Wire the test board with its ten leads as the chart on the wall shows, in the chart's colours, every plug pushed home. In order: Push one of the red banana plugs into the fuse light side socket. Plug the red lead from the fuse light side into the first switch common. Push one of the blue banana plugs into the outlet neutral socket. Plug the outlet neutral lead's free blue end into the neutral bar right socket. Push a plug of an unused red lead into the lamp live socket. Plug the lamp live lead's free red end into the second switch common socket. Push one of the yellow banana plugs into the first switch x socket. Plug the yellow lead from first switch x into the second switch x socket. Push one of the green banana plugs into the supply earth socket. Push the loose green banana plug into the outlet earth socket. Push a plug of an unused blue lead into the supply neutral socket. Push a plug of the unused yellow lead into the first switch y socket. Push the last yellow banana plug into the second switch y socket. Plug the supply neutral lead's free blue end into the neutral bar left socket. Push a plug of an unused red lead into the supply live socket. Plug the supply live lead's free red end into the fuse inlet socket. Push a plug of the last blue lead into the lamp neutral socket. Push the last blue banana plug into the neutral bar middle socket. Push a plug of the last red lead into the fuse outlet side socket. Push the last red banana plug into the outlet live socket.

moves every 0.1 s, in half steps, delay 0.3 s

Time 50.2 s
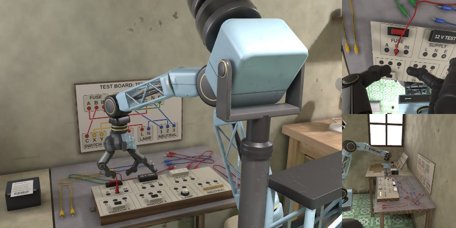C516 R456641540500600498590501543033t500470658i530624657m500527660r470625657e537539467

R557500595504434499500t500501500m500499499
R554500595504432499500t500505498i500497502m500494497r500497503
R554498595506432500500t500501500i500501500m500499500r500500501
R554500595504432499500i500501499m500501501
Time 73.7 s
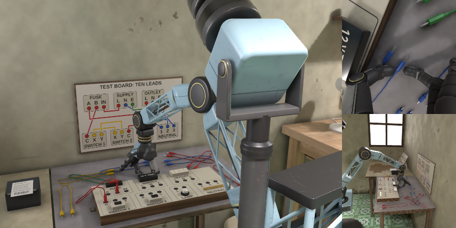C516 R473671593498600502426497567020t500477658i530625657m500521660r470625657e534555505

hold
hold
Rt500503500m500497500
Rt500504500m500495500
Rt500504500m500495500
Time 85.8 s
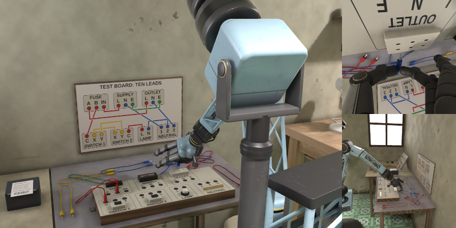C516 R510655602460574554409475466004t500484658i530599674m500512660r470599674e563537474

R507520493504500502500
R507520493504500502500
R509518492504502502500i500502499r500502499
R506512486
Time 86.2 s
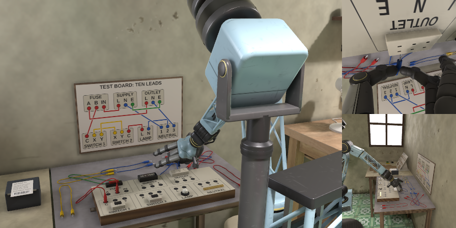C516 R511656601460574555409476466004t500484658i530608669m500512660r470608670e562537474

R502502487497498500500
R500496492490496496500
R497492497486496494500e477500497
R499494496486496494500e476500498
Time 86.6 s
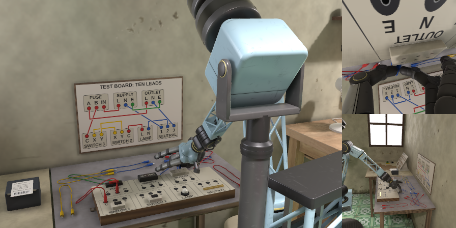C516 R512659599460572557409475466004t500484658i530610668m500512660r470610668e564537474

R499492496480496494500
R503492497475494491500i500499501r500499501
R503490497469492488500
R504490496469492488500i500499500m500496498
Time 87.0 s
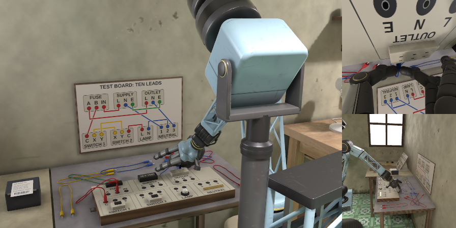C516 R511658598460577550409476466004t500484658i530611668m500512660r470610668e561537473

R504490496469492488500i500499500
R504490496469492488500i500498501r500498501
R504492496469492488500t500503498i500497502m500495497
R503492494469492488500i500495503r500496502
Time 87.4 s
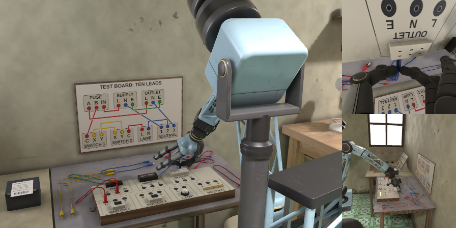C516 R512656596465588530409475466005t500484658i530609669m500512661r470609669e557538478

R502494496469492488500i500494503r500495503
R503494494469492488500i500495503r500494503
R503496494468492489500
R503496494468492489500
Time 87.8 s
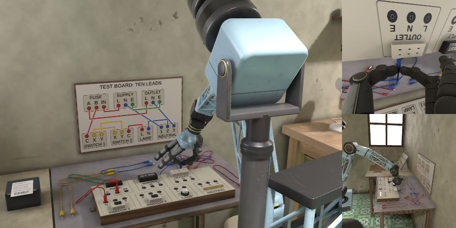C516 R514655595471595510409476466005t500484658i530605671m500512660r470606671e553542486

R503498494468492489500
R502500493469492488500
R500500494475494491500i500499501r500499501
hold
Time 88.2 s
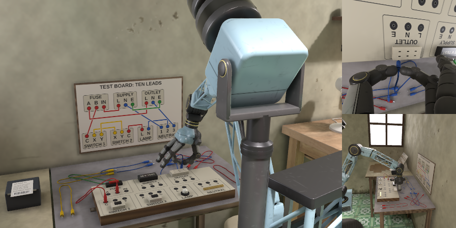C516 R515654593478597490409476466005t500484658i530602673m500512660r470601673e550545494

hold
Ri500501499m500496498r500502499
R500500500i500505497m500497498r500505497
Ri500507495m500495497r500508496
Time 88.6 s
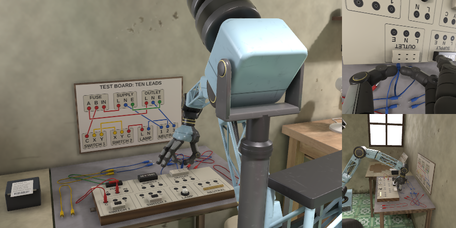C516 R515654592484595474409476467005t500484658i530601674m500512660r470600674e547550503

Rt500505497i500504497m500492496r500504497
R500498500t500507496i500498501m500489494r500498501
R499492501i500494504r500495503
R498484504i500493504r500492504
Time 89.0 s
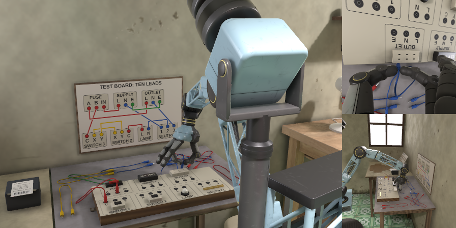C516 R515654592484595474409476467005t500484658i530605671m500512660r470605671e547550503

R498468504i500493504
R498452504i500495502r500495502
R499432501i500496502r500497502
R499424493501500499500
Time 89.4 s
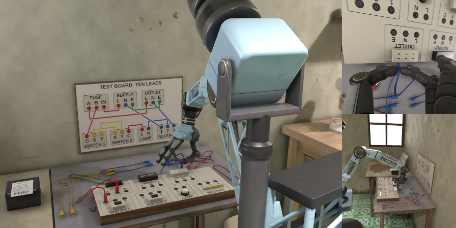C516 R515652592484595474409476467005t500484658i530601673m500512660r470601673e547550503

R502428470506500494500
R504444446509500489500r500498500
R506468425513500485500i500499500r500499500
R508490415516500482500t500508495m500487493
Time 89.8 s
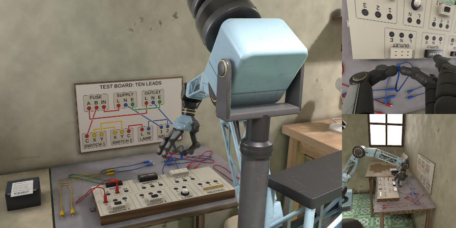C516 R515638592485596475409477466005t500484658i530595676m500512660r470596676e549547497

R508508412516500482500t500510494m500485491
R508520424513502485500t500511494m500483490
R504534449507500490500t500512492m500481488
R502542473503500494500t500514491m500479486
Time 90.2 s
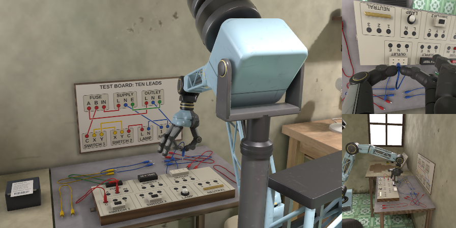C516 R516633579493598483407487465005t500484658i530594676m500512660r470595676e551541483

R500546492t500515490m500477484
R500546497t500512493i500499501m500482489r500498501
R500540500t500508495i500497501m500487493r500496502
R500530500t500507496i500498501m500488494r500498501
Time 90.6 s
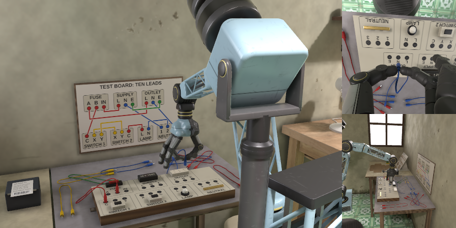C516 R517639568501599489406497465004t500484658i530594676m500512660r470595676e554537472

hold
Ri500502499r500501499
R500500500
hold
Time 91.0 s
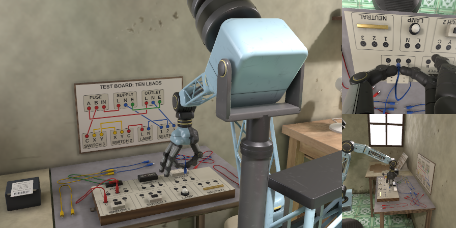C516 R517647568501599489406497465004t500485658i530592677m500512661r470592677e552538474

hold
R500502500501500501500
R500508500504500502500
R500512497
R500512497
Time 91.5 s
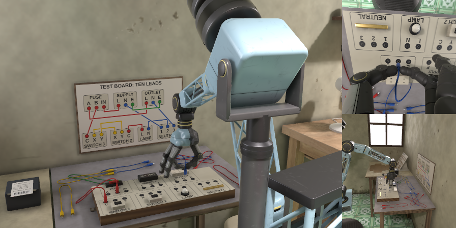C516 R517648568501599489406497465004t500484658i530594676m500512661r470593677e553538474

R500512500501500501500
R500512500
R500512500
R500510500
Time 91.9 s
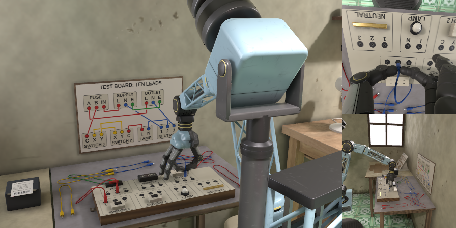C516 R517651568500600491406497465004t500484658i530594676m500512661r470593677e553538474

R500506500
Rt500508495m500487493r500501500
Rt500509494i500501500m500485491
Rt500511493m500483489
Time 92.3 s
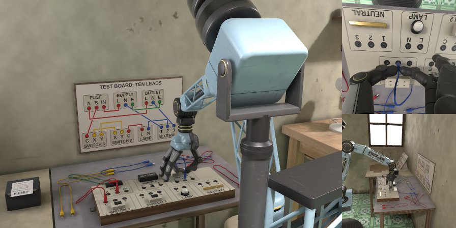C516 R517652568500600491406497465004t500484658i530594676m500512661r470593677e553538474

Rt500512492m500481488
R500504500t500514491m500478485
R500506500t500515490m500477484
R500510500
R500512500
R500516500
R500514500
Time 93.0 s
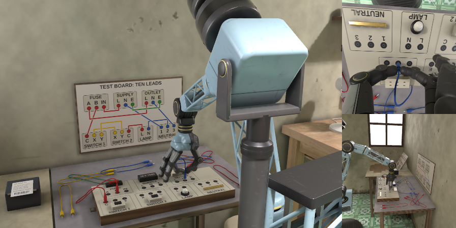C516 R517653567500600491406497465004t500485658i530595676m500512661r470594676e553538474

R500516500
R500518500
R501518499
R501516499
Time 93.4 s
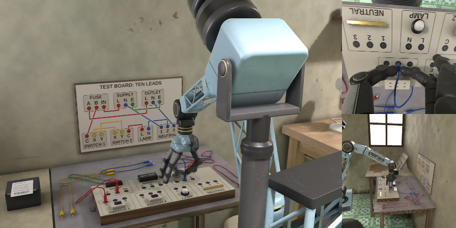C516 R517654568500600492406497465004t500485658i530595676m500512661r470594676e552538475

hold
hold
R500504500
R500500500t500511493m500482489
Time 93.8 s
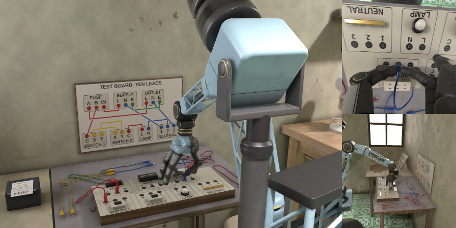C516 R517656568500600492406497465004t500485658i530595676m500512660r470594676e552538475

Rt500504498m500493497
Rt500499500m500499500
R501500499m500501500
Rt500499500
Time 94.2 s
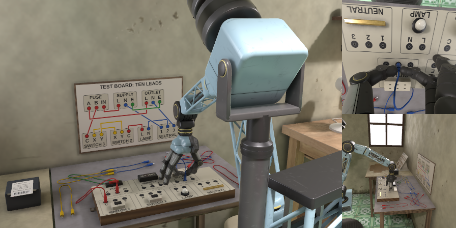C516 R517656568500600491406497465004t500485658i530595676m500512660r470594676e552538475

Rt500498500m500502500
R500500500t500496500m500504500
Rt500493500i500510495m500507500r500510495
Rt500495500i500517491r500517491
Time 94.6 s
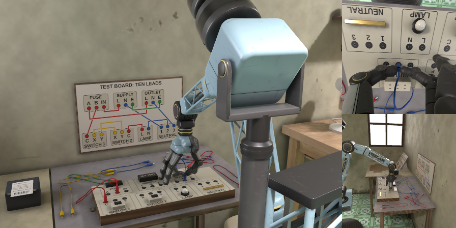C516 R517656567500600491406497465006t500484658i530595676m500513660r470594676e552538475

Ri500517490r500520488
Ri500516489r500516489
Ri500513490r500513490
Ri500510492r500509493
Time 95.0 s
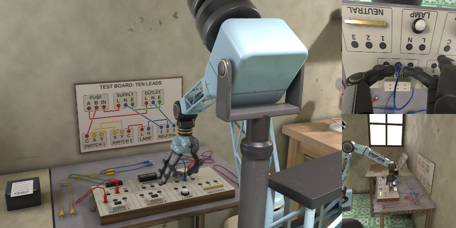C516 R517656568500600491406497465018t500478658i530608670m500519660r470607670e552538475

Rr500506495
hold
Ri500501499
Ri500501499
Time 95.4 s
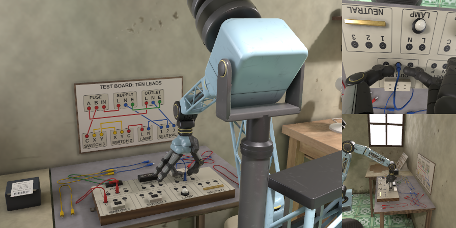C516 R517656568500600491406497465020t500477658i530623659m500520661r470623658e552538475

hold
R500496500t500497500m500503500
R500492497t500494500m500507500
R502486493t500490500m500510499
R504480490t500489501m500511499
R506476489t500488504m500511504
R506472486t500489508m500511509
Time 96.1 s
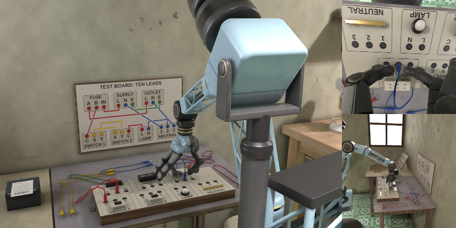C516 R517655567500600491406497465028t500474658i530625657m500525660r470624657e553538474

R506468483t500493507
R506466480
R506462486t500504496m500494492
R504456493t500511492m500490492
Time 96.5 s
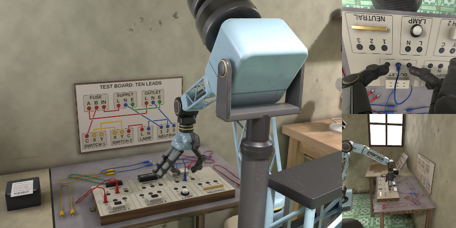C516 R518650565500600492406497465052t500462662i530625657m500537665r470624657e554537471

R500456517500504500500t500513492m500489494
R493462548500508500500t500509495m500490498
R488474580500512503500t500504498m500494499
R485488600501514504500m500494499
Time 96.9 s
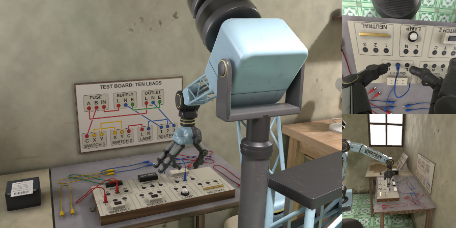C516 R519643562500600492406497465048t500463663i530625657m500534662r470624657e557535466

R483496610501518504500t500501501m500495500e458530581
R482500611503518506500t500504501m500495500e458534584
R480502613503520506500t500501500m500499500
R482502611506520506500t500505498i500497502m500495497r500497502
